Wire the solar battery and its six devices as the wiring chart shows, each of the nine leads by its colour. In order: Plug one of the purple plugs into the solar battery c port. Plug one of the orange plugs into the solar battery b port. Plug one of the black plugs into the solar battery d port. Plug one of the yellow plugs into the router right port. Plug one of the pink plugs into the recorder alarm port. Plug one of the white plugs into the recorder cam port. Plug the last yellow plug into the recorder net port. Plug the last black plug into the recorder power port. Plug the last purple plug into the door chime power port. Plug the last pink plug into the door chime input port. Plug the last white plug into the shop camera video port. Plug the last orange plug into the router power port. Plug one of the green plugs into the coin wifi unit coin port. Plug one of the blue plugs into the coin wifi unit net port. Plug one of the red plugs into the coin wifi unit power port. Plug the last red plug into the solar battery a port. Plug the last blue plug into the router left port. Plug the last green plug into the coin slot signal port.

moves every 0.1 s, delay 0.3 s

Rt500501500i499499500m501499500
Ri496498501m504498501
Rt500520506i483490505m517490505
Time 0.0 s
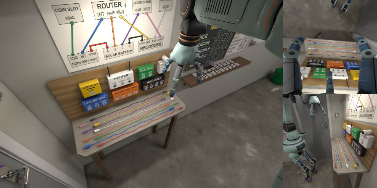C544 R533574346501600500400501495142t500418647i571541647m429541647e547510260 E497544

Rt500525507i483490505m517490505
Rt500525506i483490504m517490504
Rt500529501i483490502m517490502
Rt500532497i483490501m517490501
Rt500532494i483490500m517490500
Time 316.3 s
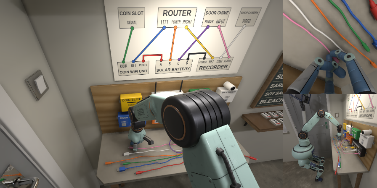C534 R489660354495600498407495463011t500528600i504507645m496500643e524544295 E492534

Ri512500501m489507505
Ri507502501m490507504
Rt500500498i505502501m489507504
Rm488507504
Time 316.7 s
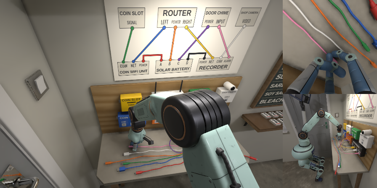C534 R489660354495600498407495463012t500528601i510508646m498500642e524544295 E492534

R500501500m488508504
Rm487508503
Rm487509504
Rt500500501m489507503
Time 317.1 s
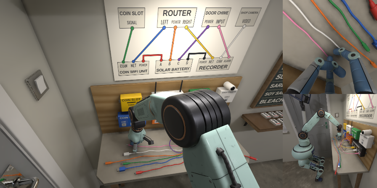C534 R489660354495600498407495463025t500528600i516510647m487507645e524544295 E492534

Rm493504503
Rt500500502m500499501
Rm504497501
Rm503498500
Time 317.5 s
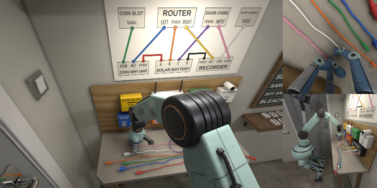C534 R489660354495600498407495463033t500528600i516510647m477514648e524544295 E492534

hold
Rm502499500
hold
hold
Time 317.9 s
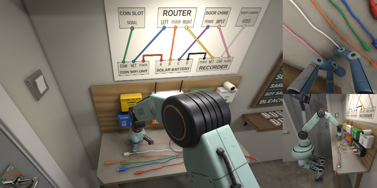C534 R489660354495600499407495463033t500528602i516510647m477513649e524544295 E492534

hold
R501494499
R501485499
R503477495500505500500m501499500
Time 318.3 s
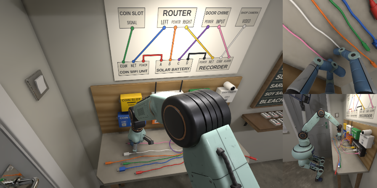C534 R489660354495600499407495463032t500528602i516510647m478513649e524544295 E492534

R506474489500510499500
R508477484500513498500
R509483482499516498500
R510494482499517498500
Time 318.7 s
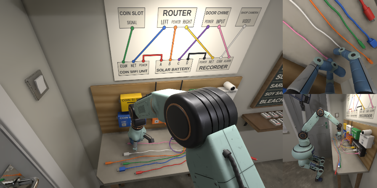C534 R490654353495600499406495466031t500528602i516510647m479512649e525540292 E492534

R510502483500516498500
R509510484500515498500
R508515485499515498500
R506514488499512499500
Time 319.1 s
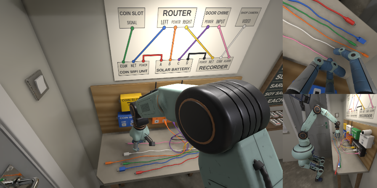C534 R494647346497600500401497489031t500528602i516510647m480512649e528532285 E492534

R504510492500507499500
R502505496500504499500
R500501498500501500500
hold
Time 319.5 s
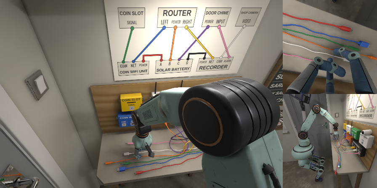C534 R498652340499600500400499510031t500528602i516510647m480512649e529531283 E492534

hold
Ri493496500m493504498
Ri485491492m490506500
Ri485491492m483510503
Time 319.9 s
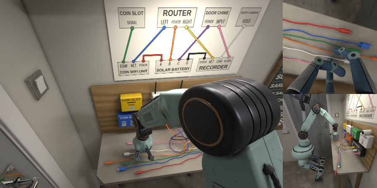C534 R498653339500600500401500513031t500528602i516510647m480512649e529531283 E492534

Ri486492490m483510502
Ri487492489m483510501
Ri488493489m483510499
Ri491495490m483510498
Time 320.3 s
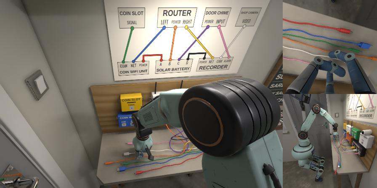C534 R498653339500600500401500513030t500528602i503501640m467519651e529531283 E492534

Ri494497492m483510497
Ri497498493m483510495
Ri498499494m483510495
Ri498499494m487508495
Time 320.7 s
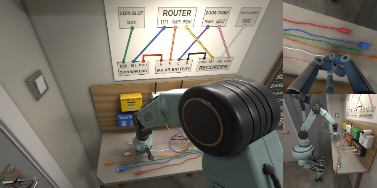C534 R498653339500600500401500513052t500528602i489494628m446531650e529531283 E492534

Ri498499495m490506496
R500501501m492504497
R499505507t500500502m494503497
R497509513m496502498
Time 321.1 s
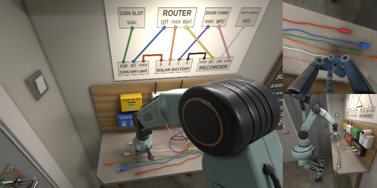C534 R498653339500600500401500513068t500528601i488493622m427542644e529531283 E492534

R497512513
R498512510500501499500
R499512506
R500511501
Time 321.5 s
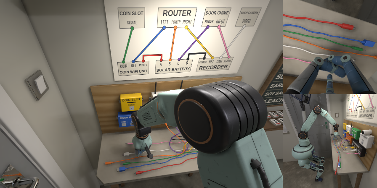C534 R497656342500600500401500513074t500529601i487493620m420546641e528533286 E492534

R501508494
R502505488
R502499485
R502494485
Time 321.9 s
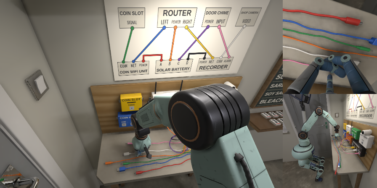C534 R497661344501600500401501514075t500529601i488493621m419546641e526537289 E492534

R501488490
R500485498
R499490501
R499496501
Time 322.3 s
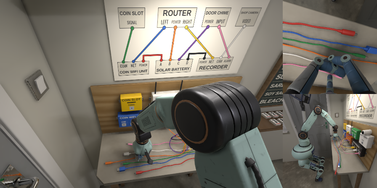C534 R498660338500600500401500514075t500529602i487493620m419546641e527535287 E492534

hold
hold
Ri506504509m511494505
Ri511506512m513492506
Ri511507512m517490508
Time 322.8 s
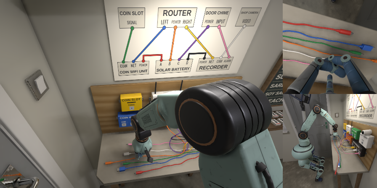C534 R498656338501600500401501514075t500529601i488493620m419546641e528532284 E492534

Ri512507511m517490506
Ri513508510m517490505
Ri514508509m517490503
Ri511506507m517490502
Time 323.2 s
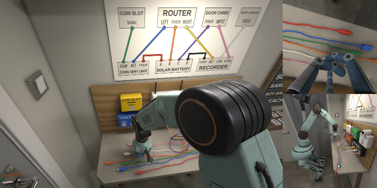C534 R498656338501600500401501514055t500528603i497499632m434538648e528532284 E492534

Ri508504506m517490501
Ri505503504m517490499
Rm517490498
Ri502501501m517491497
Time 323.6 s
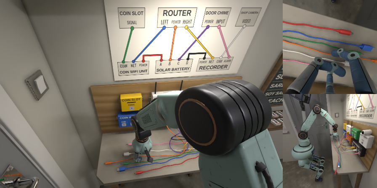C534 R498656338501600500401501514047t500529602i512507643m455526652e528532284 E492534

Rm514492496
R500499500m510494496
R499492501500498501500
R497484504500496501500
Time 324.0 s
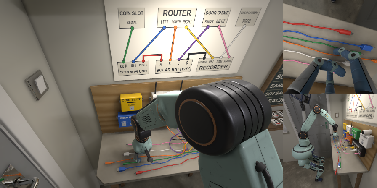C534 R498656338501600500401501514034t500529603i516509646m476514650e528532284 E492534

R493479509500491501500
R488478515500486502500
R484481520500484502500
R482486523500483502500
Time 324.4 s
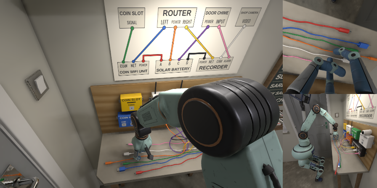C534 R497651339500600500400500509028t500529603i516509646m483509647e528531283 E492534

R480491526500483502500
R480496525500485502500
R483498520500488502500
R488500514500492502500
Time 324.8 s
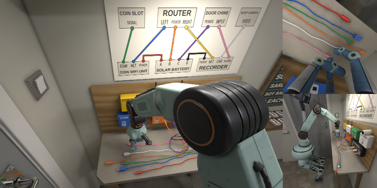C534 R489644348497600499401497484028t500529603i516509646m483509647e527533285 E492534

R494500508501496501500
R498500503
R500500500500500500500
hold
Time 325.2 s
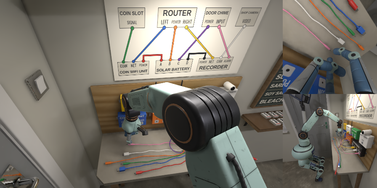C534 R483643356495600498405494469028t500529603i516509646m483509647e524539290 E492534

hold
R504508502500503500500
R508518504500505500500
R510525506500507500500
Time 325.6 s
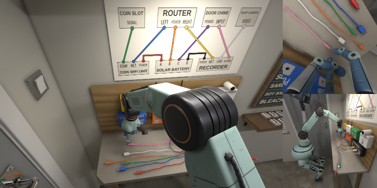C534 R482643356495600498405495468028t500529602i516509646m483509647e523540290 E492534

R511528506500508500500
R508526504500506500500
R504521503501503500500
R502516502
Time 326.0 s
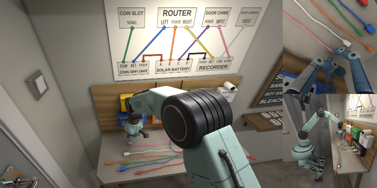C534 R486651358495600498403494476028t500528603i516509646m483509647e523542293 E492534

R500510501
R500505501
hold
hold
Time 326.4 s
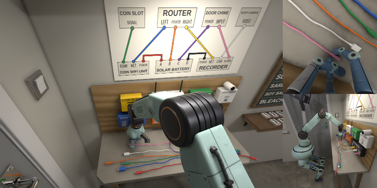C534 R488660359495600499402495480028t500529602i516509646m483509647e523547297 E492534

Rm499501500
hold
R500499500
R499498501i500500501
Rm500499500
R500500500
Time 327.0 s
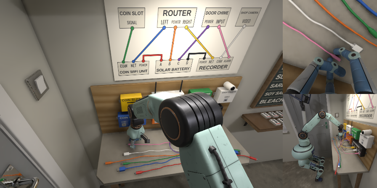C534 R488660360495600499402495480029t500529602i517510646m483510646e523547297 E492534

R500501500i500500499
hold
R500500500
hold
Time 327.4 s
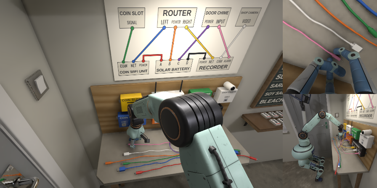C534 R487660360495600499402495480029t500528603i517510647m483509646e523547297 E492534

hold
hold
hold
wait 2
Ri492495500m509496500
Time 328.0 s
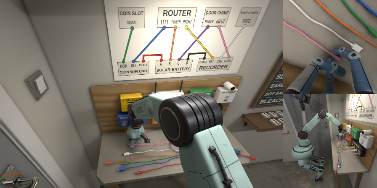C534 R487660360495600499402495480029t500529603i517510646m483509646e523547297 E492534

Ri490494498m511494498
Ri489494497m511494496
Ri489494495m510494495
Ri490494495m510495495
Ri487494492m513494492
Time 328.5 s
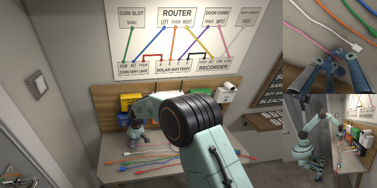C534 R487660360495600499402495480017t500529602i510505646m491505646e523547297 E492534

Rt500500499i485495491m516496491
Rt500499498i483498490m518498490
Rt500499498i481501490m519501490
Ri480502489m520502489
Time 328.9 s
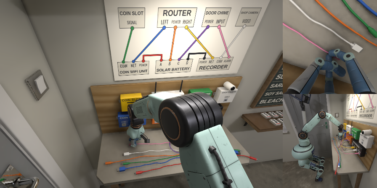C534 R487660360495600499402495480012t500528603i507500644m493500644e523547297 E492534

hold
hold
hold
R500492499
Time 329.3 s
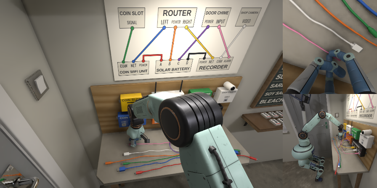C534 R487660360495600499402495480011t500528600i506502644m493502645e523547297 E492534

R501482499
R503472499500503500500
R507466500500507500500
R513461501500511500500
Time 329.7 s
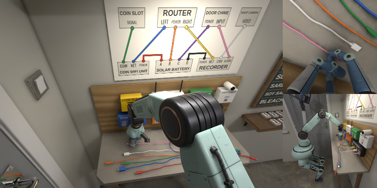C534 R488657360495600499402495480012t500527600i506503645m493503645e523546297 E492534

R519460502499515499500
R524463501499517499500
R528464501499518500500
R531466500499518500500
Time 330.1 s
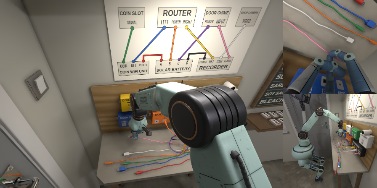C534 R492642360495600500400495493012t500528600i506503645m493503645e527539291 E492534

R534469501500518499500
R535471501500518499500
R535471501499518499500
R535470501499517499500
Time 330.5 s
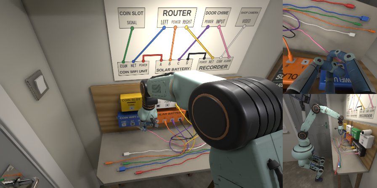C534 R505627360495600501402495520012t500528600i506503645m493503645e534531285 E492534

R536470501500517499500
R536472501500518499500
R537474501499518499500
R538476501499518499500
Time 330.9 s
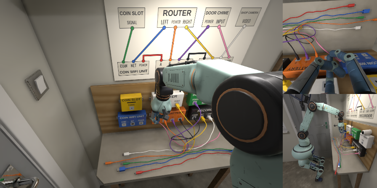C534 R520614361496600502411496545012t500527600i506503645m493503645e540526279 E492534

R539480501499518500500
R540486501499517500500
R543491502500517499500
R545496501500518499500
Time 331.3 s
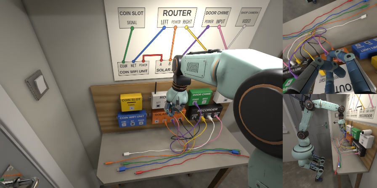C534 R537603361497600502427496568012t500528600i506503645m493503645e545523275 E492534

R545500501499518499500
R546501501499518499500
R546501502500518499500
R545503501500518499500
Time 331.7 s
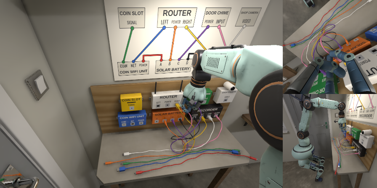C534 R556599362498600502448497585012t500527600i506503645m493503645e550522275 E492534

R542506503499517499500
R534507513500515499500
R525508522500512500500
R513507524500507500500
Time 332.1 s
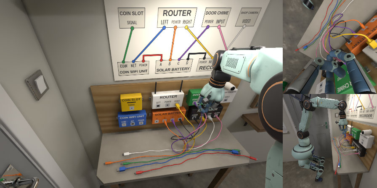C534 R576600363499600502473498596012t500528600i506504645m493503645e556524277 E492534

R503504521
R499501512
hold
hold
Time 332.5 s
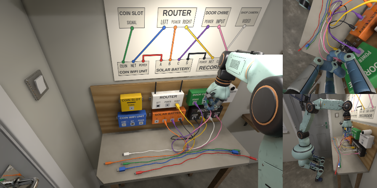C534 R584603371499600501487498599012t500528600i506504645m493503645e561531286 E492534

hold
R501502502500500499500
R502505504
R502507504500500499500
